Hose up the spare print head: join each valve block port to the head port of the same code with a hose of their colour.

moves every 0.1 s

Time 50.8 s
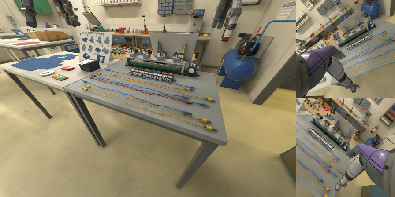C538 R547500330500600500526500597096t515488623i521606624m504606625r487607622e585493261 L439499332500600500474500403096t515512623i521394624m504394625r487393622e393507280 E515538

hold
Lm500502500
Li498500500m500519499r500511501
Li496500500m500544485r500542494
Li495500500m502556462r502564467
Lm502542456r503552448
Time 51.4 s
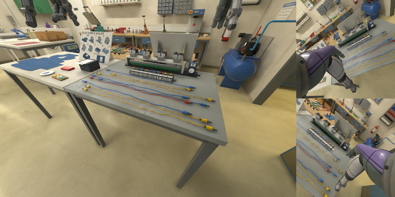C538 R547500330500600500526500597096t515488623i521606624m504606625r487607622e585493261 L439499332500600500474500403081t515512623i517394624m504438610r488436614e393507280 E515538

Li498500500m502519468r503525455
Lr501504475
Lm500501494
Lm500500495r500499496
Rm500498500
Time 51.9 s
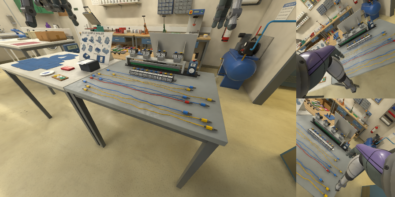C538 R547500330500600500526500597096t515488623i521606624m504606625r487607622e585493261 L439499332500600500474500403072t515512623i516395624m506457576r490460567e393507280 E515538

Ri498500500m500481499r500489501
Ri496500500m500456485r500458494
Ri495500500m502444462r502436467
Rm502458456r503448447
Ri498500500m502481468r502476456
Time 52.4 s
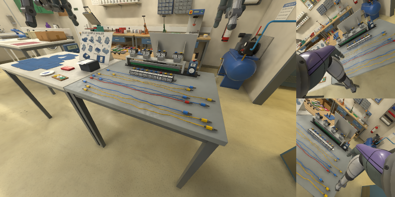C538 R547500330500600500526500597072t515488623i516604624m506545586r490540581e585493261 L439499332500600500474500403072t515512623i516395624m506456574r490459566e393507280 E515538

Rr501496478
Rm500499493r500499493
Rm500500495r500500495
R500498500r500501496 L500498500
R500494499e499496500 L500495499e502498504
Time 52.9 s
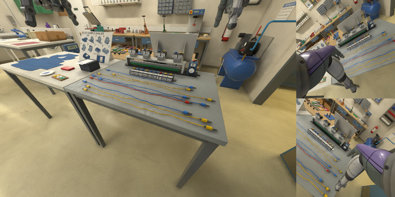C538 R547500330500600500526500597072t515488623i516605624m506544574r490540566e585493261 L439499332500600500474500403072t515512623i516395624m506456574r490459566e393507281 E515538

R500489499e499491499 L500490499e504496506
R499485499e498486498 L500485499e504491505
R500482500e497482498 L500481499e505486504
R500477500e496479497 L500477500e506483505
R500474500501500500500e495477497 L500474500e508481505
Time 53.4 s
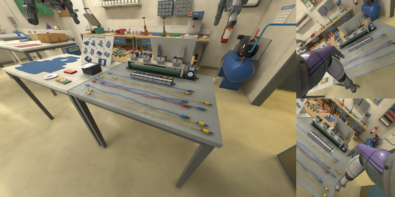C538 R547499332500600500526500597072t515488623i516605624m506544574r490540566e584494262 L439498334500600500474500403072t515512623i516395624m506456574r490459566e396511286 E515538

R500476500e496479497 L500476500501500500500e506482504
R500479500e497480498 L500479500e504482502
R500480500e497480498 L500481500e502482500
R500482500e498481498 L500482500e502482499
R500480500e497481498 L500480500e502480499
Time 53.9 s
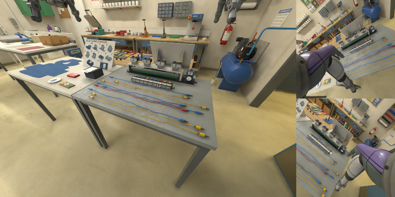C538 R548498334500600501526499597072t515488623i516605624m506544574r490540566e583493263 L440497336500600501474501403072t515512623i516395624m506456574r490459566e399511289 E515538

R500480500e497481498 L500479500e502480499
R500480500e497481498 L500480500e502481499
R500481500e498481498 L500482500e501482499
R500479500e498479498 L500480500e501480499
R500478500e497478497 L500477500e501478498
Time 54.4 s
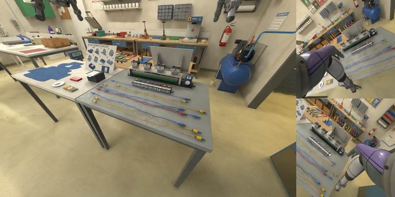C538 R549497336500600501526499597072t515488623i516605624m506544574r490540566e582493264 L441496339500600501474501403072t515512623i516395624m506456574r490459566e401511291 E515538

R500479499e497479497 L500479500e501479498
R500480499e498480497 L500480500e501480498
R500480500e497480497 L500480500e501481499
R500480500e497480497 L500480499e502481499
R500481500e498480497 L500481499e501482499
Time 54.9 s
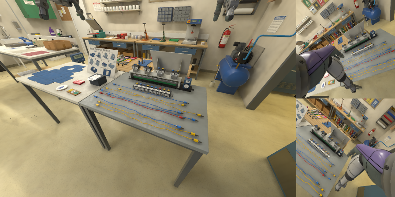C538 R549496338500600501526499597072t515488623i516605624m506544574r490540566e581491265 L441496341500600501474501403072t515512623i516395624m506456574r490459566e402509292 E515538

R500479500e498478497 L500479500e501480498
R500477500e496476496 L500477500e502478498
R500478500e496476495 L500478500e502479498
R500481500e497478495 L500480500e502481498
R500479500e496478495 L500480500e502481498
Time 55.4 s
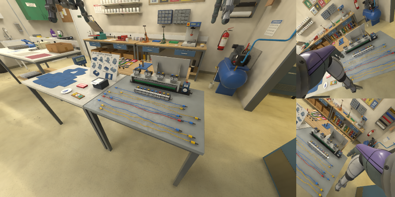C538 R551498343500600501526499597072t515488623i516605624m506544574r490540566e580493268 L442497346500600501474501403072t515512623i516394624m506456574r490459566e405512296 E515538

R500481501e496478495 L500481501e502481497
R500487501e498480494 L500486501e500484495
R500493502e498486496 L500492502e500489495
R501498502499500500500e498493498 L500497502499500500500
R501503502 L501502503
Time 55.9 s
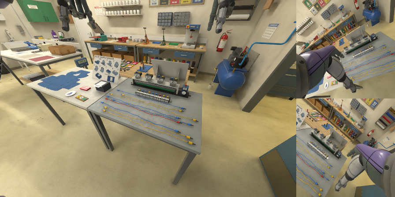C538 R552504349500600499526501597072t515488623i516605624m506544574r490540566e580494270 L444502351500600500474500403072t515512623i516394624m506456574r490459566e406515299 E515538

hold
hold
hold
hold
B501501500
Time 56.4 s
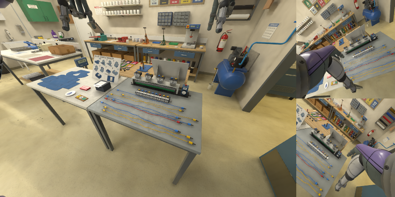C538 R552503349500600500526500597072t515488623i516605624m506544574r490540566e580494270 L444502351500600500474500403072t515512623i516394624m506456574r490459566e407514299 E515538

B504503499
B510507497
L499500501 B516512496
B521516495
B526520494
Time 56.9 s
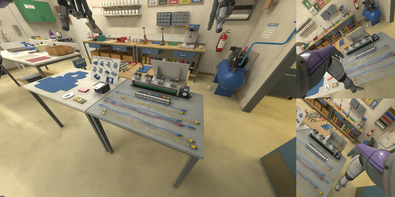C538 R552503349500600500526500597072t515488623i516605624m506544574r490540566e580494269 L444502351500600500474500403072t515512623i516394624m506456574r490459566e407514298 E515538

B531523492
B535526491
R500500501 B539529490
B543532490
B546534489
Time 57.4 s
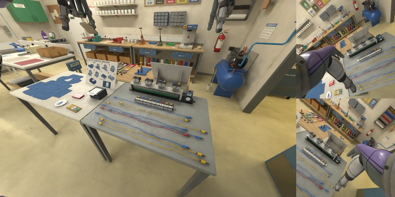C538 R552503349500600500526500597072t515488623i516605624m506544574r490540566e581494268 L444502351500600500474500403072t515512623i516394624m506456574r490459566e407514296 E515538

B548536488
B550537488
B551538488
B550537488
B550537487
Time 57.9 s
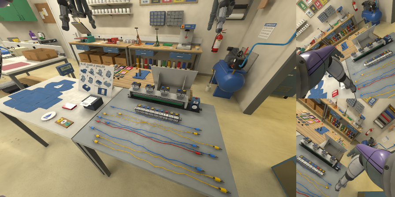C538 R552503349500600500526500597072t515488623i516605624m506544574r490540566e580494270 L444502351500600500474500403072t515512623i516394624m506456574r490459566e407514299 E515538

B550536487
B550536488
B547534489
B544533489
B541531490
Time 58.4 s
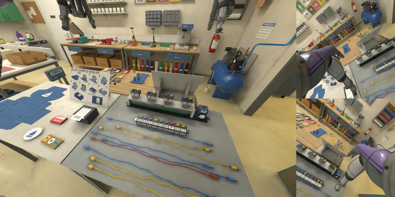C538 R552503349500600500526500597072t515488623i516605624m506544574r490540566e581494268 L444502351500600500474500403072t515512623i516394624m506456574r490459566e407514296 E515538

B536528491
B533524492
B529521493
B524518494
B519515495
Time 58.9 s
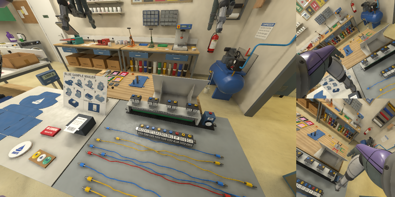C538 R552503349500600500526500597072t515488623i516605624m506544574r490540566e580494269 L444502351500600500474500403072t515512623i516394624m506456574r490459566e407514297 E515538

B514510496
B508506498
hold
hold
hold
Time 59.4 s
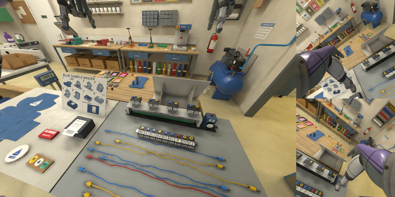C538 R552503349500600500526500597072t515488623i516605624m506544574r490540566e579494271 L444502351500600500474500403072t515512623i516394624m506456574r490459566e406514300 E515538

hold
hold
hold
hold
hold
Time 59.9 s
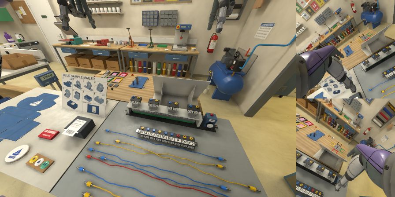C538 R552503349500600500526500597072t515488623i516605624m506544574r490540566e580494270 L444502351500600500474500403072t515512623i516394624m506456574r490459566e406514299 E515538

hold
L501501501
L502503502
L503506503500501499500
L504509505500501498500
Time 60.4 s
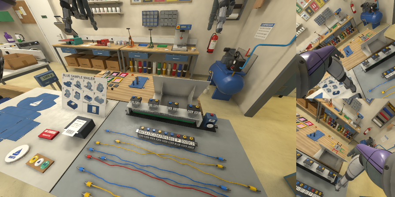C538 R552503349500600500526500597072t515488623i516605624m506544574r490540566e580494270 L445504352501600500473500404072t515512623i516394624m506456574r490459566e406515300 E515538

L505512506499501497500
L507515508499501497500e501513504
L509518509499502497500e502516505
L511521510499502496500e502518505
L511523510499502495500e500519503
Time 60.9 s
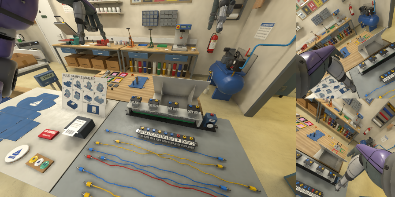C538 R552503348500600500526500597072t515488623i516605624m506544574r490540566e579494270 L449512356507600498471500404072t515512623i516394624m506456574r490459566e407522301 E515538

L511526510499502495500e499522502
L511529509499502494500e499524502
L511531509499501493500e498526500
L512533508498501493500e499528499
L512536508498501492500e498529497
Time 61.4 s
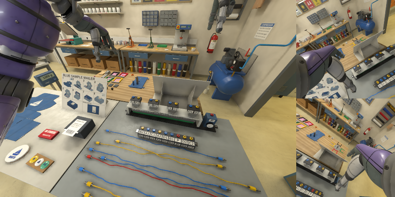C538 R552503349500600500526500597072t515488623i516605624m506544574r490540566e580494270 L457530362519598495468501405072t515512623i516394624m506456574r490459566e406536302 E515538

L511538506498501492500e497531495
L509538504498500491500e496531493
L509540503497499490500e496533490
L507539501497498490500e495532488
L506539499498498490500e494532485
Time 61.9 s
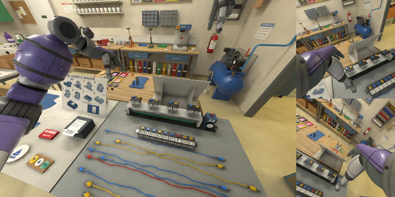C538 R552503349500600500526500597072t515488623i516605624m506544574r490540566e580494270 L462551363536593491470503405072t515512623i516394624m506456574r490459566e404552298 E515538

L504541497498497491500e493532482
L501538495497496491500e492530479
L499538493497496490500e492528476
L497537491497495490500e491527473
L495536489498494491500e490524471
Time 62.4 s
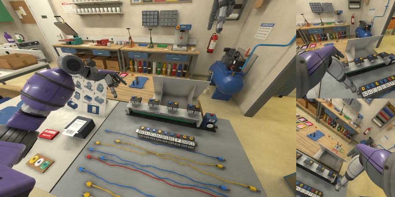C538 R552503349500600500526500597072t515488623i516605624m506544574r490540566e580494270 L463569360552585490477503403072t515512623i516394624m506456574r490459566e400569286 E515538

L493536487498494492500
L491532486498493492500
L490530485498493493500
L489528484498493494500e490511468
L487526483498493494500e489508466
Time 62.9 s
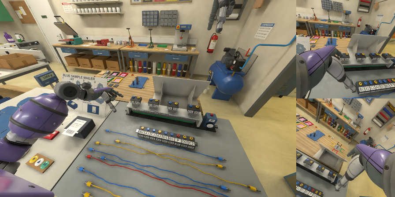C538 R552503349500600500526500597072t515488623i516605624m506544574r490540566e580494270 L458587352565576496491502400072t515512623i516394624m506456574r490459566e394578268 E515538

L486523482498493495500e488504466
L486521481498493496500e489502467
L486518481499494496500e489499467
L486516481499494496500e490496468
L486514482499494498500e490493470
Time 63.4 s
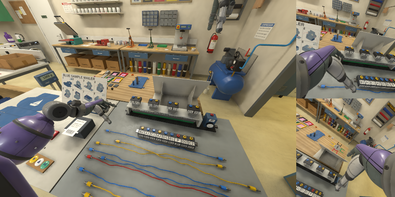C538 R552503349500600500526500597072t515488623i516605624m506544574r490540566e580494270 L451596343571571502503500400072t515512623i516394624m506456574r490459566e388579250 E515538

L486511482500495498500e491492472
L487509482500495498500e491490474
L488508483500495499500e492489476
L490506484500496499500e493488479
L491504485500497499500e493487481
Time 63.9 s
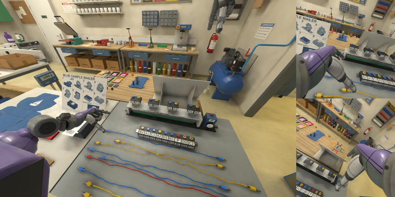C538 R552503349500600500526500597072t515488623i516605624m506544574r490540566e580494270 L444601333572568509513500401072t515512623i516394624m506456574r490459566e384573236 E515538

L491503486500497500500e494487484
L493502487500498500500e495488485
L494502489500498499500e496488488
L495501490e497490490
L495501491500499500500e497490492
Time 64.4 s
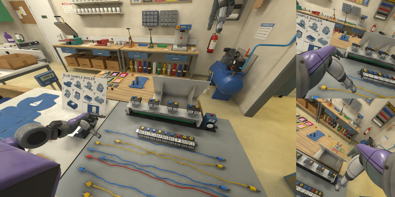C538 R552503349500600500526500597072t515488623i516605624m506544574r490540566e580494270 L440602326572568512516500401072t515512623i516394624m506456574r490459566e381567228 E515538

L496501493e497491493
L498499495500499500500e497492495
L498500496e498494496
L499500497e499497497
Le500499499
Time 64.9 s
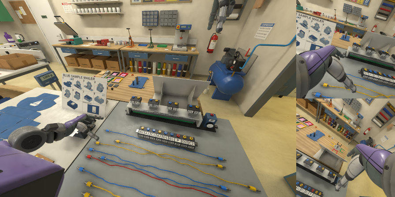C538 R552503348500600500526500597072t515488623i516605624m506544574r490540566e580494270 L439602324572568513518500402072t515512623i516394624m506456574r490459566e380563225 E515538

L500501499
hold
hold
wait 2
R499502501500500501500
R496505501500499503500
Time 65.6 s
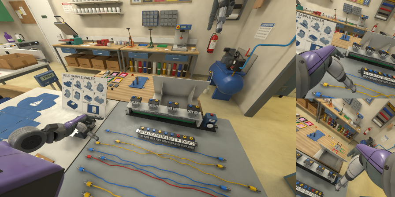C538 R552503349500600500526500597072t515488623i516605624m506544574r490540566e580494270 L439602324572568513518500402072t515512623i516394624m506456574r490459566e380564225 E515538

R492508502499499506500
R489511503499499510500
R485515504499498513500
R483518504498498516500
R479519503497498519500
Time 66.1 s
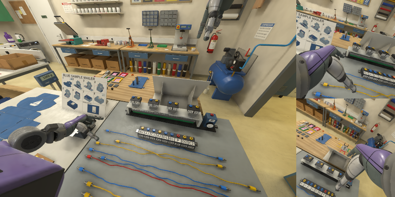C538 R544510350480598498522507597072t515488623i516605624m506544574r490540566e582500272 L439602324572568513518500402072t515512623i516394624m506456574r490459566e380563225 E515538

R476521502496498522500
R474520500495499526500
R473518499493500529500
R474514497492501532500
R475511495490502534500
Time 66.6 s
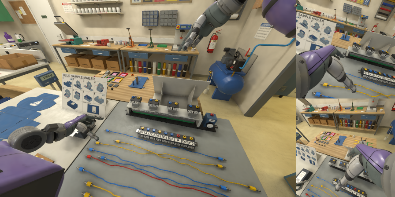C538 R529519350436576488513526596072t515488623i516605624m506544574r490540566e588515275 L439602324572568513518500402072t515512623i516394624m506456574r490459566e380563225 E515538

R478506492487503537500e514536498
R483501492485504539500e514537495
R491497492482505541500
R499493492479506543500
R508491493477507544500
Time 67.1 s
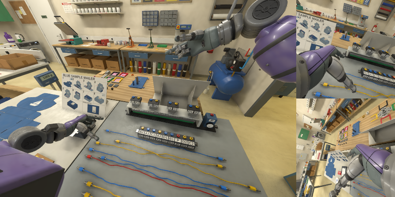C538 R520516345402508483490556582072t515488623i516605624m506544574r490540566e595537272 L439602324572568513518500402072t515512623i516394624m506456574r490459566e380564225 E515538

R519489494474507544500
R529489496472506545500
R539492498470505546500
R548498500469504546500
R557504500467504547500
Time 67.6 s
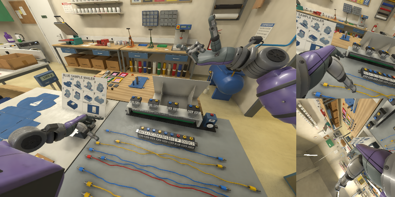C538 R538508345430429513444565552072t515488623i516605624m506544574r490540566e602559259 L439602324572568513518500402072t515512623i516394624m506456574r490459566e380563225 E515538

R562511499467503547500
R564518497468502547500e504536461
R566527496467501547500e503533458
R563533493469501546500e503526457
R561540490469500547500
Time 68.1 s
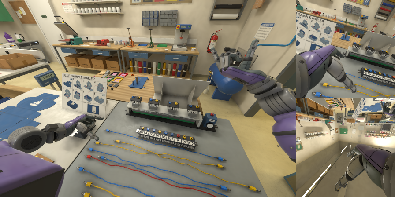C538 R572517345496420560407525527072t515488623i516605624m506544574r490540566e605576237 L439602324572568513518500402072t515512623i516394624m506456574r490459566e380563225 E515538

R555545486470500547500
R547547483472500545500
R540551479472499545500
R532551477474499545500
R524551475476500544500
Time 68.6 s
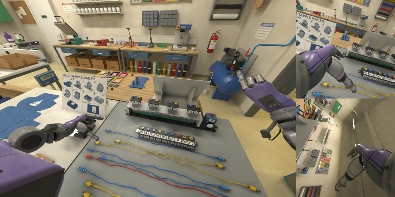C538 R601548336542491590418453533072t515488623i516605624m506544574r490540566e607581212 L439602324572568513518500402072t515512623i516394624m506456574r490459566e380563225 E515538

R517552473476500545500
R511549472478500544500
R507546470480502544500
R504544469481503544500
R501541468483504543500e494495470
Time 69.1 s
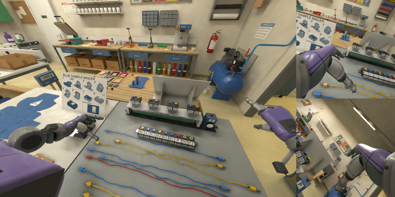C538 R607577319521556580475424560072t515488623i516605624m506544574r490540566e605579193 L439602324572568513518500402072t515512623i516394624m506456574r490459566e380563225 E515538

R498535469484505539500e494493472
R497532468484506538500e494492473
R495526470486507535500e495491476
R494523471486507532500
R493518473487507529500
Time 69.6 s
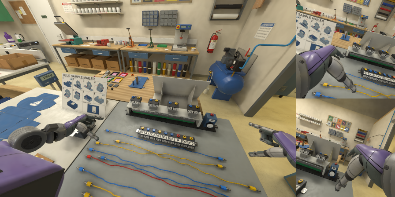C538 R603593303485576563527442577072t515488623i516605624m506544574r490540566e602574179 L439602324572568513518500402072t515512623i516394624m506456574r490459566e380563225 E515538

R493515474488507527500e496490482
R493512477490506524500e498487484
R494510479490506521500e498488486
R494508482491506519500e498490488
R494507484492505516500e499490490
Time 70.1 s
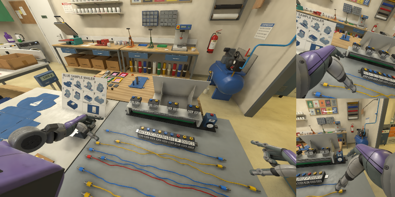C538 R598600289454573550557482580072t515488623i516605624m506544574r490540566e599569170 L439602324572568513518500402072t515512623i516394624m506456574r490459566e380563225 E515538

R495504487494504513500e499492492
R496503490495503510500e499494494
R497503493496502507500e499496496
R498501495497501505500e500496497
R499501497e500498499
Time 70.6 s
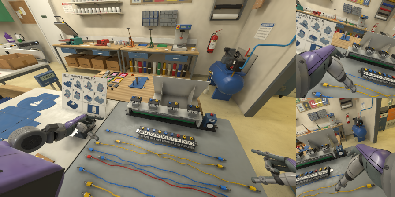C538 R596602284444568547563499577072t515488623i516605624m506544574r490540566e599566167 L439602324572568513518500402072t515512623i516394624m506456574r490459566e380564225 E515538

hold
R500500500500500500500
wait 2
E497506
E484527
E467557
